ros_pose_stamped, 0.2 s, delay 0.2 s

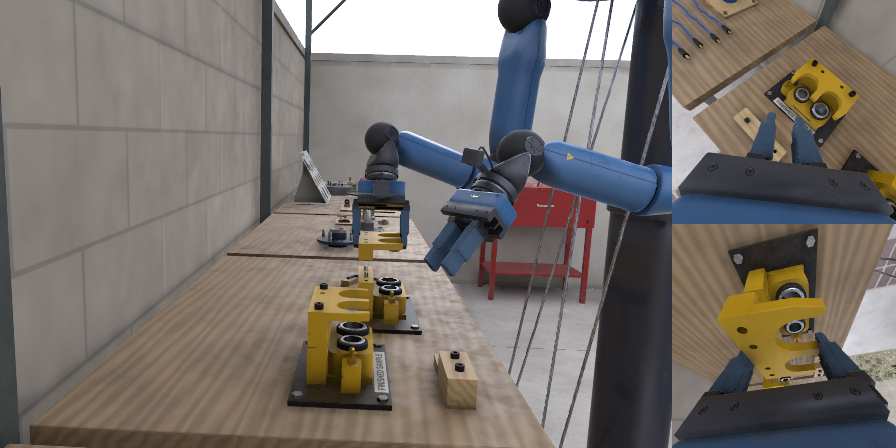R 447 -101 144, 14 41 -90, -94 33 0, 84. L 474 220 172, 68 21 -71, 29 -96 -1, 25. Base. Camera 865 967 348, -29 -95 -15, -96 29 3
right_pose: {position: {x: 0.4469, y: -0.1006, z: 0.1442}, orientation: {x: -0.562, y: 0.796, z: 0.130, w: 0.182}}
right_gripper: {position: 0.0838}
left_pose: {position: {x: 0.4736, y: 0.2200, z: 0.1724}, orientation: {x: -0.914, y: -0.136, z: -0.378, w: 0.059}}
left_gripper: {position: 0.0251}
base: {forward: 0.0000, left: 0.0000, turn_left: 0.000}

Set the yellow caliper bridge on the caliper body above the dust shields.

right_pose: {position: {x: 0.4527, y: -0.0921, z: 0.1361}, orientation: {x: -0.570, y: 0.791, z: 0.129, w: 0.183}}
right_gripper: {position: 0.0658}
left_pose: {position: {x: 0.4737, y: 0.2199, z: 0.1724}, orientation: {x: -0.914, y: -0.136, z: -0.378, w: 0.059}}
base: {forward: -0.0001, left: 0.0000, turn_left: 0.000}
